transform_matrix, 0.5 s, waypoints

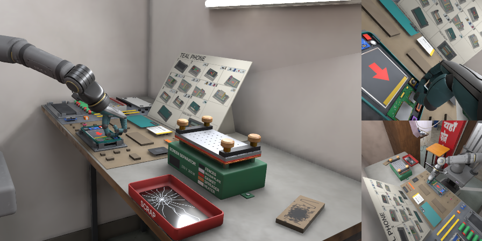R 469 -26 22, 0 0 -100, 100 0 0, 0, tips 14 34 90, 16 43 91, 6 36 62. Base. Camera 98 -946 353, 53 80 -26, 84 -54 4
matrix: -0.002 1.000 -0.001 0.469 1.000 0.002 0.002 -0.026 0.002 -0.001 -1.000 0.022; gripper: 0.000; thumb: 0.014 0.034 0.090; index: 0.016 0.043 0.091; middle: 0.006 0.036 0.062
base: 0.000 0.000 0.000

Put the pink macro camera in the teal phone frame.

matrix: -0.003 1.000 -0.002 0.469 1.000 0.003 0.001 -0.031 0.001 -0.002 -1.000 0.031; thumb: 0.017 0.049 0.080; index: 0.019 0.029 0.081; middle: 0.006 0.036 0.057
